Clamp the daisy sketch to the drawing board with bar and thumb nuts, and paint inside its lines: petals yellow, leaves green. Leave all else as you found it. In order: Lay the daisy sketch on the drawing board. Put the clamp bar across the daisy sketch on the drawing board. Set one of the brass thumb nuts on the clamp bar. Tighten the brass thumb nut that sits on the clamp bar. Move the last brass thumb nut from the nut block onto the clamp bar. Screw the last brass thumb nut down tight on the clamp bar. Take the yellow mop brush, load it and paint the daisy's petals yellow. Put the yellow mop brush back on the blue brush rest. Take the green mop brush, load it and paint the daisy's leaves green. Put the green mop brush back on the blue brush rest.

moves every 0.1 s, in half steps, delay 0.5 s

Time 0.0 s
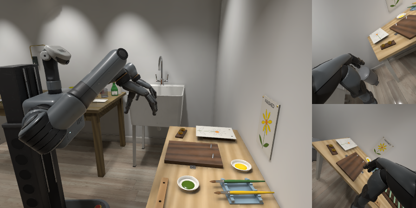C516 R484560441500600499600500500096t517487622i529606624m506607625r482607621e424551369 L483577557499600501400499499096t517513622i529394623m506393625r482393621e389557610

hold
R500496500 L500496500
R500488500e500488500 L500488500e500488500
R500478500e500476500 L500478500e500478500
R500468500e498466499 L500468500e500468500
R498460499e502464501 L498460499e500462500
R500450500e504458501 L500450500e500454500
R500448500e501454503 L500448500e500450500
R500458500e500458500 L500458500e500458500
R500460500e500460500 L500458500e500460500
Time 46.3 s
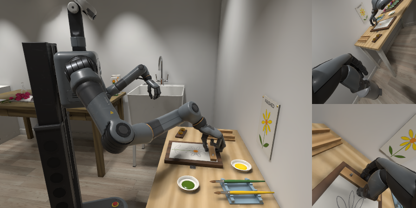C516 R566610447505600500598495482034t516519624i526569625m506570625r487541559e468567395 L494585599500600500419500558014t516469624i525438625m506438625r486438621e405575584

R500466500
R500458500
R498446499
R498444499
R500454500
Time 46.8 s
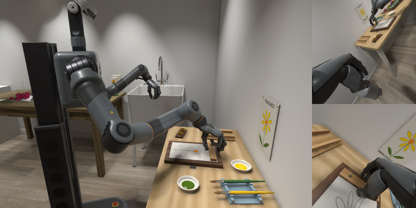C516 R566606447505600500598495482036t517520624i526573625m506573625r487540566e469566394 L494585599500600500419500558014t516469624i525438625m506438625r486438621e405575584

R502472501
R500490500
hold
hold
R490498526500490500500t500498500i500502500m500502500e504496500
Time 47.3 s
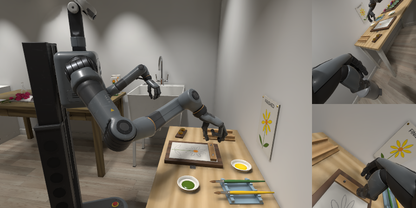C516 R566594447506600500598495482036t517521624i526573625m506573625r487540567e471564393 L494585599500600500419500558014t516469624i525438625m506438625r486438621e405575584

R479496554499482502500
R469494576499476502500
R463496591499470502500
R460498598499468502500
R460500598499468502500
R461504596501468503500e520502531
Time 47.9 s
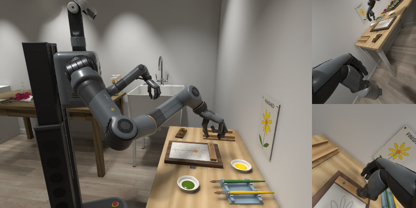C516 R565592449505600500599495485037t517520624i526574625m506573625r487540567e472563393 L494585599500600500419500558014t516469624i525438625m506438625r486438621e405575584

R461506596501468503500
R461508596499468502500
R460510598499468502500
R461514596501468503500
R463516591501470503500
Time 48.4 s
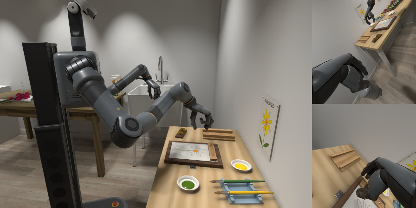C516 R554591476503600500599497515040t517519624i526575625m506575625r487540567e477565402 L494585599500600500419500558014t516469624i525438625m506438625r486438621e405575584

R470514572501476503500
R479510550499484502500
R490506526500490500500
R497502507
hold
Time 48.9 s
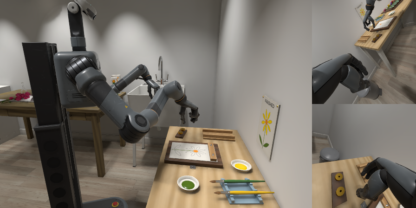C516 R544595503501600500590499544040t517519624i526575625m506575625r487540567e482566414 L494585599500600500419500558014t516469624i525438625m506438625r486438621e405575584

hold
hold
hold
R500520504
R501542509501502503500e496506505
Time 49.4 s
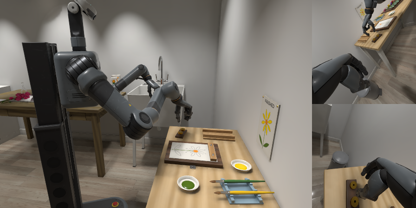C516 R540597512500600500585500553040t517519624i526575625m506575625r487540567e483566418 L494585599500600500419500558014t516469624i525438625m506438625r486438621e405575584

R501548509
R500544506
R499538504
R499530504
R500524500
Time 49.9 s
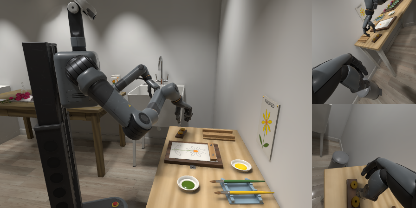C516 R540600513500600500585500553040t517519624i526575625m506575625r487540567e482567419 L494585599500600500419500558014t516469624i525438625m506438625r486438621e405575584

R500522500
R500514500500502500500
R500504500
hold
Rt500504500i500497500m500497500
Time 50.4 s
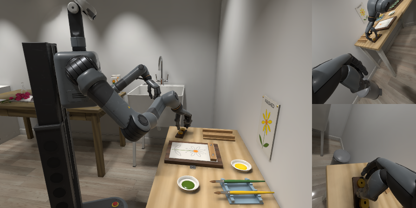C516 R540611514499600500585501553040t517519624i526575625m506575625r487540567e480569420 L494585599500600500419500558014t516469624i525438625m506438625r486438621e405575584

Rt500506500i499494500m500495500
Rt500506500m500495500
Rt500505500i499494500m500495500
Rt500505500i499494500m500495500
Rt500504500i499494500m500495500
Rt500504500m500495500
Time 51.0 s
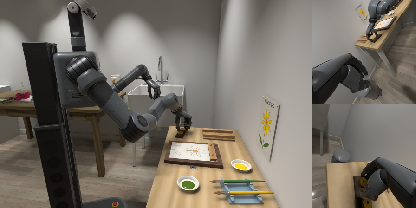C516 R540613514499600500585501552034t517522624i526572625m506572625r487540567e480570420 L494585599500600500419500558014t516469624i525438625m506438625r486438621e405575584

Rt500499500i500499500m500495500
Rt500504499i500496499m500499499
Rt501509497i499494498m500497498r500500498
Rt501512497i499493498m500497498r500500497
Rr500500497
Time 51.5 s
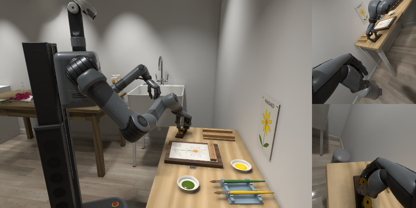C516 R540612514499600500585501552022t517527624i525565625m506565625r487540567e480570420 L494585599500600500419500558014t516469624i525438625m506438625r486438621e405575584

Rr500500497
R500490500r500500497
R498478499r500500497
R496464500
R493456502r500500497
R491440501
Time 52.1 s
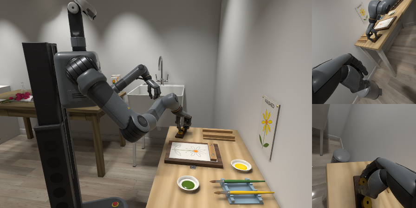C516 R540613514499600500585501552020t516528623i525564625m506564624r487540564e480570420 L494585599500600500419500558014t516469624i525438625m506438625r486438621e405575584

R489432500
R490442503t502510498r500501498e515482499
R493458502
R496478500
Rr500502499
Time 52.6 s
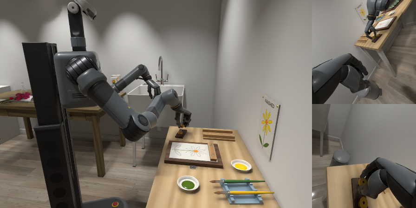C516 R539604514499600500586501552020t516528623i525564625m506564624r487540559e481568420 L494585599500600500419500558014t516469624i525438625m506438625r486438621e405575584

hold
hold
R512496481500490500500
R523492457500478500500
R532488439500470500500
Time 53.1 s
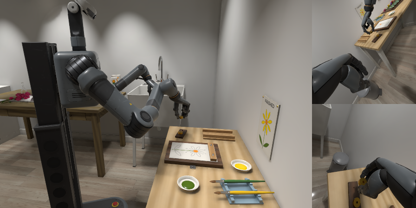C516 R537593514499600500586501552020t517528624i525565625m506564624r487541557e484565420 L494585599500600500419500558014t516469624i525438625m506438625r486438621e405575584

R537486431502466501500t501512497i499493498m500496499
R539486427502466501500t502513497i499492498
R539490427500466500500t502514496m500495498
R539494427499464502500
R539498427499464502500i499491498
